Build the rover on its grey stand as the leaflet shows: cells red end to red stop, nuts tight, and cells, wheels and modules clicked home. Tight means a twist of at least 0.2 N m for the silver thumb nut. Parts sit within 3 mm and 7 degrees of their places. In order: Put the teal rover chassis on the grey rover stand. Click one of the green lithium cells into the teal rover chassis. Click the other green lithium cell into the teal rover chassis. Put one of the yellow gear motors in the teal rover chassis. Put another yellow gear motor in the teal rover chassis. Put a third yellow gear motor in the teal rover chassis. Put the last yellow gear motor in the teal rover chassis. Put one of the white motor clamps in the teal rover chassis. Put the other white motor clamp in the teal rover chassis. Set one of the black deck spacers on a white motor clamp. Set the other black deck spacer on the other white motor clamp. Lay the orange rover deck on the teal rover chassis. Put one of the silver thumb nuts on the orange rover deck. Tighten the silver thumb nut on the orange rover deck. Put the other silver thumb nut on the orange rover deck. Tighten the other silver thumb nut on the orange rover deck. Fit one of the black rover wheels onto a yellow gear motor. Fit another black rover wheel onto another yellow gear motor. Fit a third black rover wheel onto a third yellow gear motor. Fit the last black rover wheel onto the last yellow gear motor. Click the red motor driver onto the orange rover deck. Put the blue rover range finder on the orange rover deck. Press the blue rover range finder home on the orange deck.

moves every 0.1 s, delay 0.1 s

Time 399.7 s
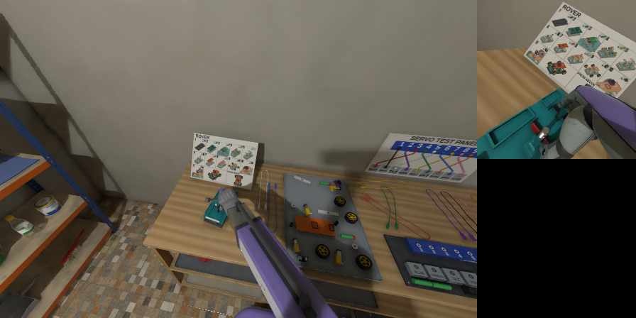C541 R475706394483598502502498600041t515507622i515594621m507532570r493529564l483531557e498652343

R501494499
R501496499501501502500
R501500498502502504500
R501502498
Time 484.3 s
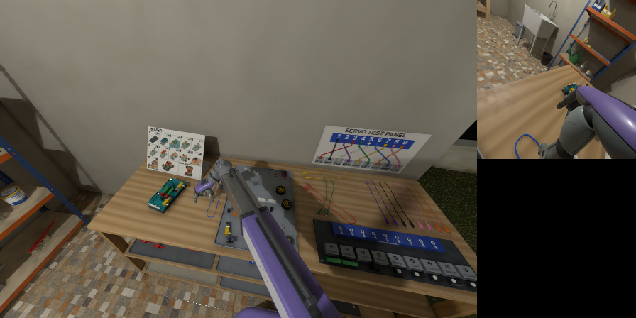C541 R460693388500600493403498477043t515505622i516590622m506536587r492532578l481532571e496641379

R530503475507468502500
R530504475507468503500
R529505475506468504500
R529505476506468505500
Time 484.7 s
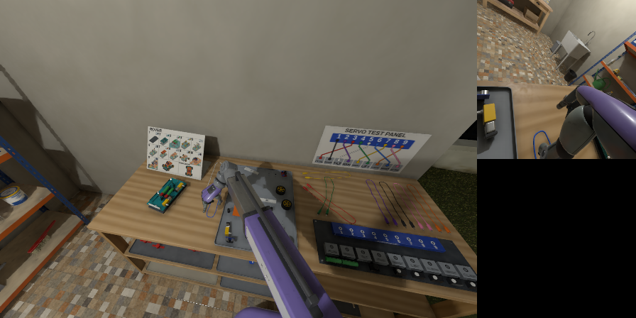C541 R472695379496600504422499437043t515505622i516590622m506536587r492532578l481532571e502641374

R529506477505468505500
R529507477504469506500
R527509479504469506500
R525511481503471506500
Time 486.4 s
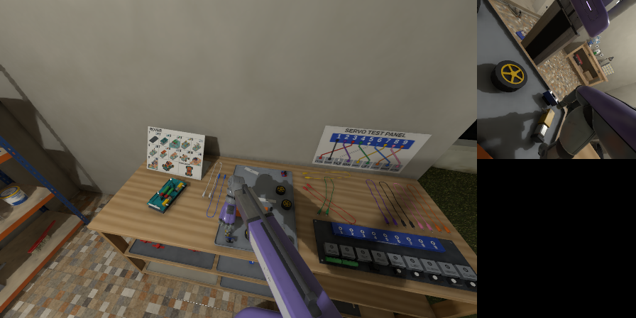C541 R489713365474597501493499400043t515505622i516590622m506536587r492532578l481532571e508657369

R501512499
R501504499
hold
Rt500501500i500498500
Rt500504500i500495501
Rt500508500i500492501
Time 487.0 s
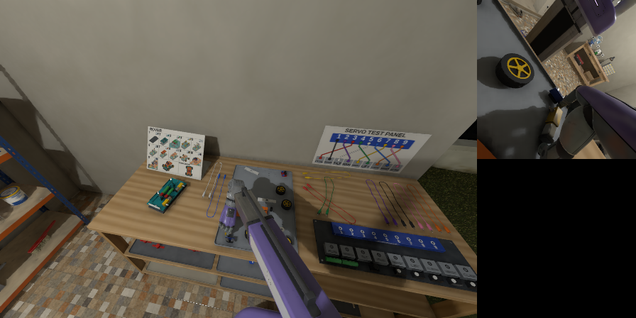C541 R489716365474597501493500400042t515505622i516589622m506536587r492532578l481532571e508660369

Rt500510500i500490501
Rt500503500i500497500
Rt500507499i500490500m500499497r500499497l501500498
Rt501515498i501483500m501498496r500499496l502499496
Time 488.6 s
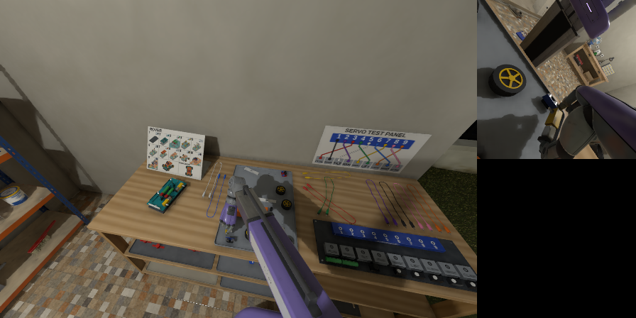C541 R491705361474597502493500400034t515508622i515583623m507532572r493528566l483530558e510650365

R511467479
R508475483m500500498r499500497
R506483489
R504490493
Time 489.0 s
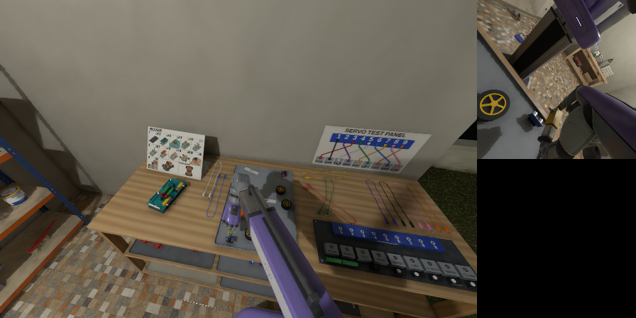C541 R495690353474597502493500400034t515508622i515583623m507532570r492528564l483531556e514637357

hold
R501498499
hold
hold
B500502500
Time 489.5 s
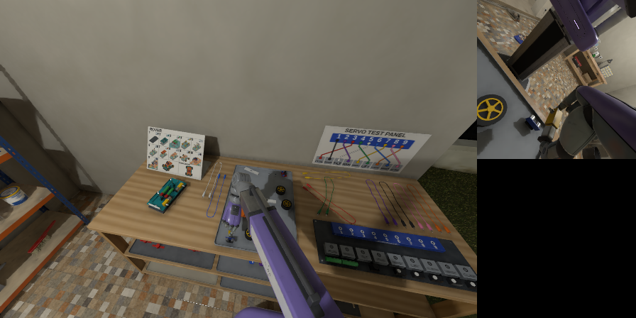C541 R495693354474597501493500400034t515508622i515583623m507532570r492528564l483531556e514641358

B501508500
B502517500
B503526500
B504534500
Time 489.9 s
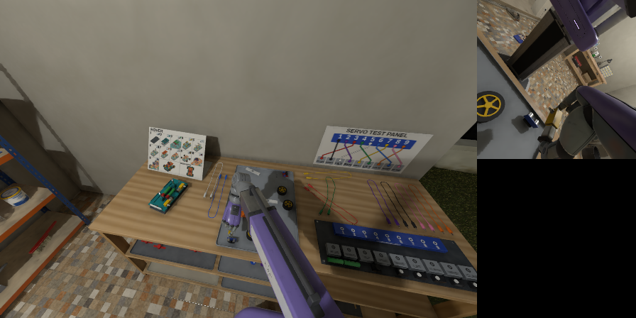C541 R492693355474597501493500400034t515508622i515583623m507532570r492528564l483531556e509641359

B505541500
Rt500523497 B505548500
B506554500
B506559500
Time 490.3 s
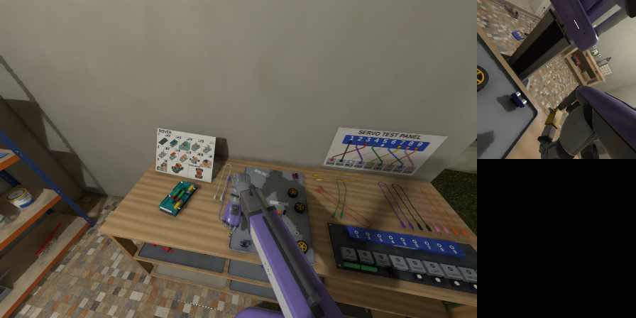C541 R485692351474597501493500400034t514508622i515583623m507532570r492528564l483531556e501639356

B507564500
B507567500
B508567500
B508569500
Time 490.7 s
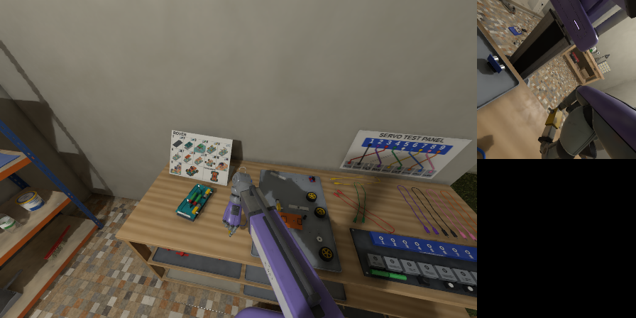C541 R485691354474597501493499400034t514508622i515583623m507532570r492528564l483531556e499638358

B508567500
B508565500
B507561500
B507558500
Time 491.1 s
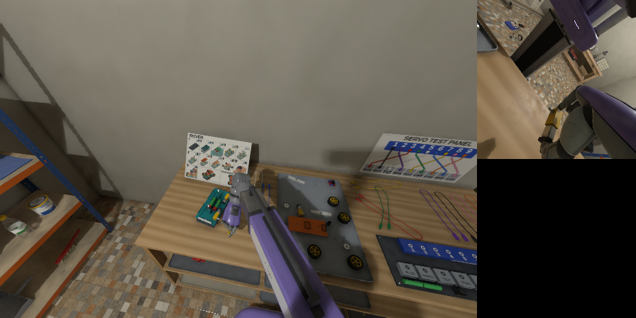C541 R484692356474597501493500400034t514508622i515583623m507532570r492528564l483531556e499639359

Rt502523497 B506552500
B505547500
B503539500
B503532500
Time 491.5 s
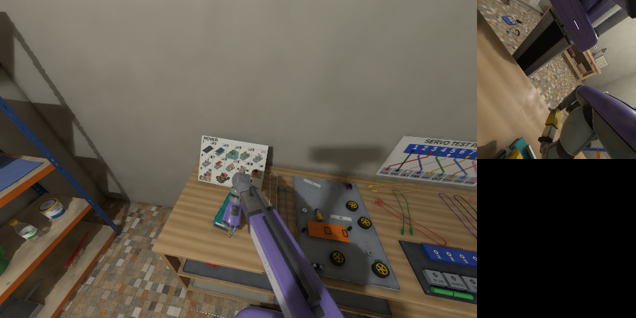C541 R487690352474597501493500400034t514508622i515583623m507532570r492528564l483531556e504637355

B502523500
B501514500
B500506500
hold
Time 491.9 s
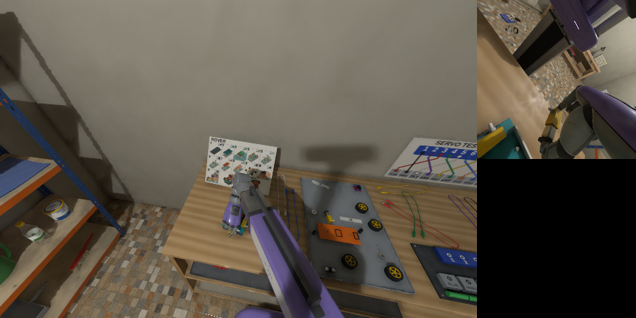C541 R492692352474597501493500400034t514508622i515583623m507532570r492528564l483531556e511639355

hold
R500496499500505500500
R500491499500511500500
R501486499500519500500
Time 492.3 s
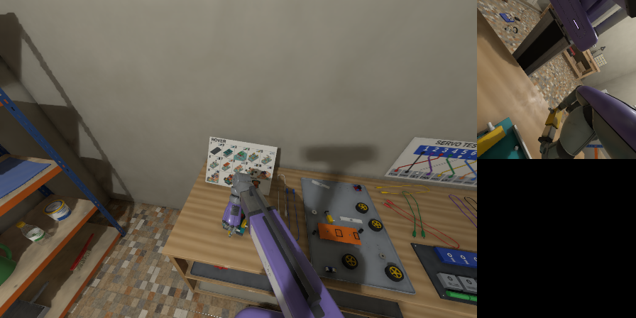C541 R492691353474597502489499401034t514508622i515583623m507532570r492528564l483531556e513638354

R501485501500524500500
R501486504500529500500t503523497
R501487507501530500500
R502490509501531500500
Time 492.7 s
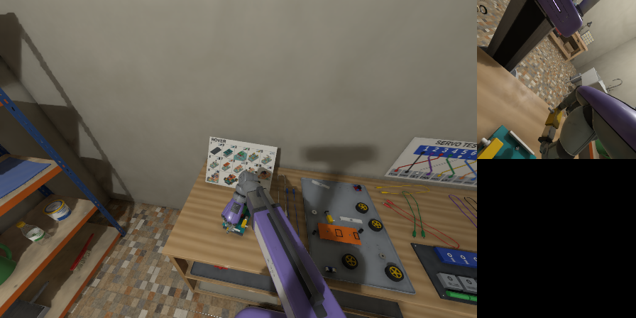C541 R492686354477597511455500411034t515508622i515583623m507532570r492528564l483531556e520633349

R502492511500531501500
R502494513500531501500
R502495515501531500500
R502497516501531500500
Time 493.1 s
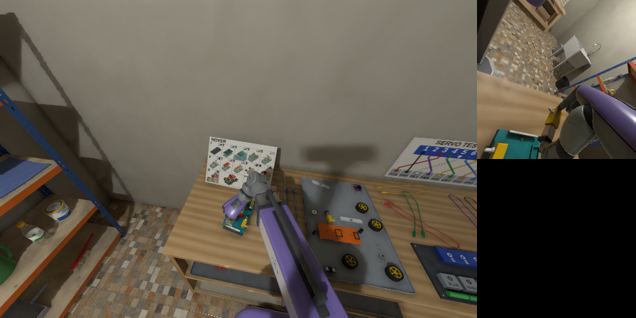C541 R493683360484597519422499438034t515508622i515582623m507532570r492528564l483531556e526631344

R501498517501531500500
R501499520501531500500
R501499523501531500500
R501500525501531500500
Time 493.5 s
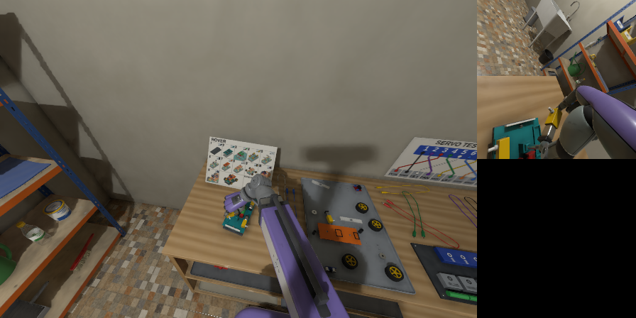C541 R493683368494597524403500477034t515508622i515582623m507532570r492528564l483531556e527631340

R501501526501530500500
R501501525501530500500
R501502523501531499500
R501502520502531499500
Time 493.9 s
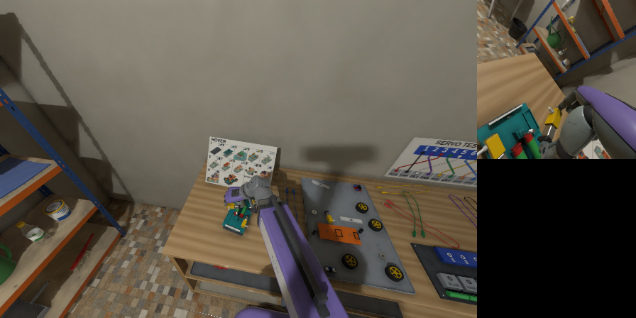C541 R494683379505597523402500519034t515508622i515582623m507532570r492528564l483531556e524631340

R502503518502531499500
R503503514501531500500
R504504513501531500500t500523497
R504504515501531499500
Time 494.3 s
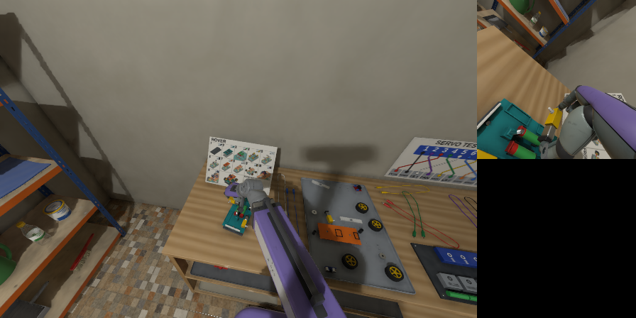C541 R495685386515597519420501559034t515508622i515582623m507532570r492528564l483531556e519633337

R503505518501531499500
R502506520501531499500
R502507520501531499500
R502508519500531499500
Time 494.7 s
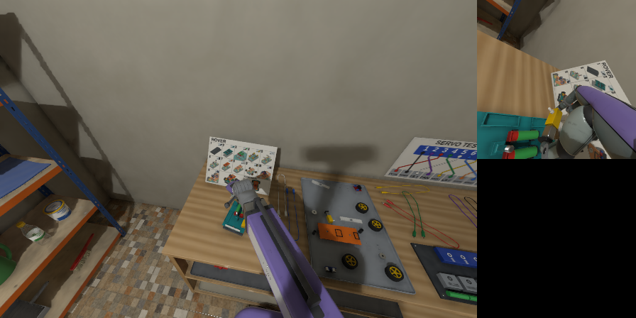C541 R496687393521597511452501588034t514508622i515582623m507532570r492528564l483531556e510635341

R502509518500531499500
R502511517501531498500
R502513516501530498500
R502515514500529498500
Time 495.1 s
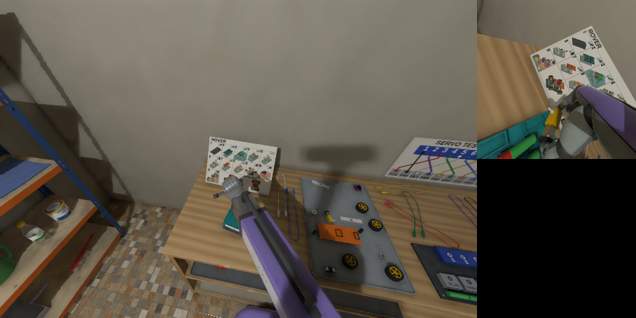C541 R497692400524597501493501600034t514508622i515582623m507532570r492528564l483531556e499639350

R502517511500527499500
R501518506500523499500t502523497
R501517503500519499500
R501514501500514499500
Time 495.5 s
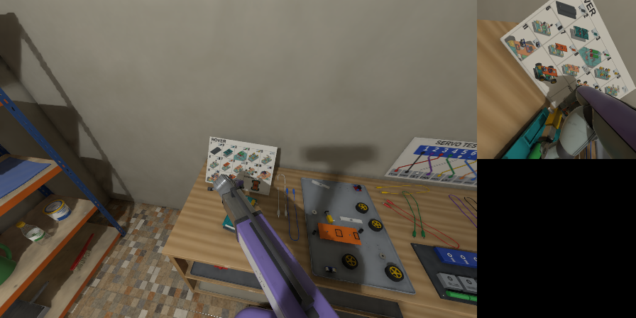C541 R498699404523597492529501596034t514508622i515582623m507532570r492528564l483531556e492645358

R501509500500509499500
R501504499
R501501498500501500500
hold
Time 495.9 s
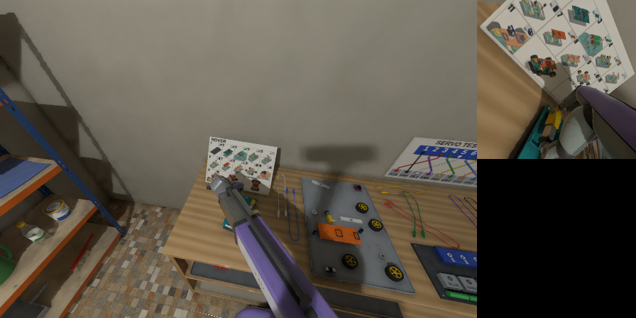C541 R498702404523597489539501592034t514508622i515582623m507532570r492528564l483531556e490647360

hold
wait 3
R500500499
hold
hold
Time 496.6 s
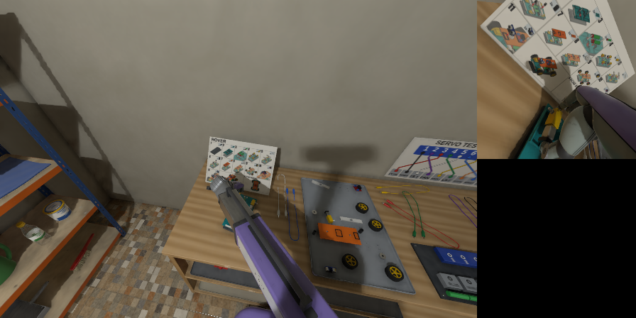C541 R498703404523597489539501592034t514508622i515582623m507532570r492528564l483531556e490648360

hold
R500500499
R500502498500501500500
R500504498t503523497
R500505499501501499500
R500504499
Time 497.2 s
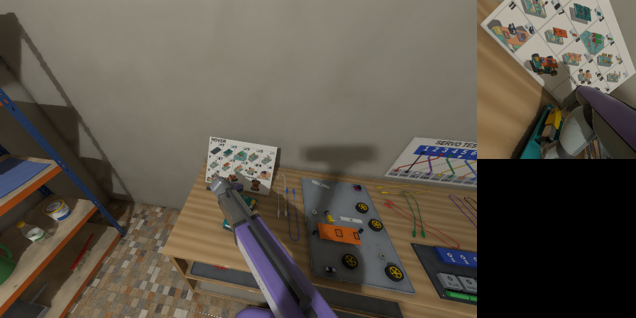C541 R497704404523597489540501592034t515508622i515582623m507532570r492528564l483531556e489649360

R501503499
R501502499
R501502499
hold
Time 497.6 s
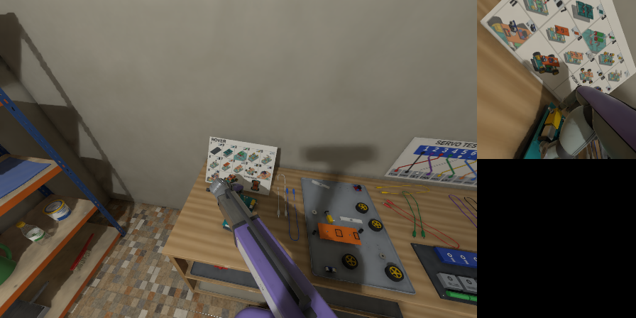C541 R497706404524597489540500591034t515508622i515582623m507532570r492528564l483531556e489651359

R501502499
R501502499
R501499499
hold
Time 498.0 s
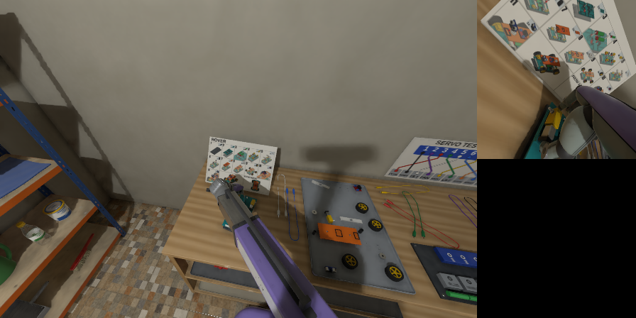C541 R497706404524597489540500592034t515508622i515583623m507532570r492528564l483531556e489651360

hold
hold
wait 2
R500499499
R500498499
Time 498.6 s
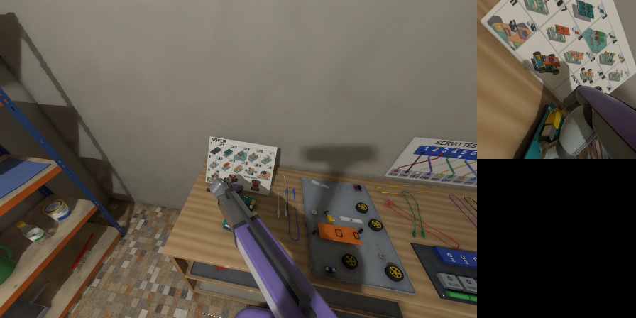C541 R497706404524597489540500592034t515508622i515582623m507532570r492528564l483531556e489651360

R500497499500500500500
R501497499499499499500
R502498499499499497500
R502500499
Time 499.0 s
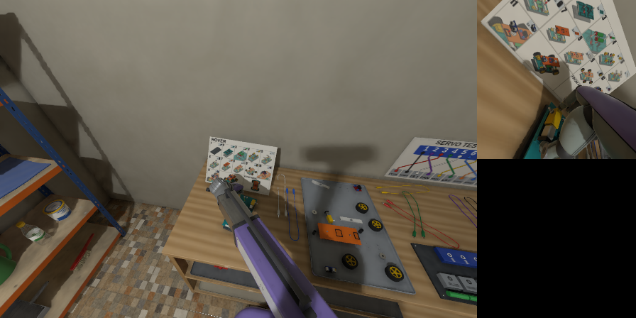C541 R497705404525596489540501592034t515508622i515582623m507532570r492528564l483531556e488650360

R501501499500499499500
R501502499t500523497
R501502499
R501502499
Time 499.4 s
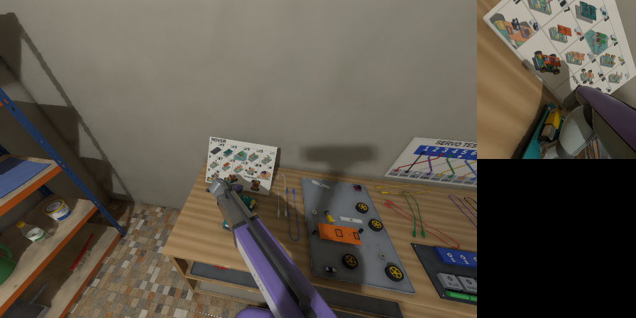C541 R498706404527596489539500592034t515508622i515582623m507532570r492528564l483531556e488651360

hold
R501501499
R501502499
R501502499
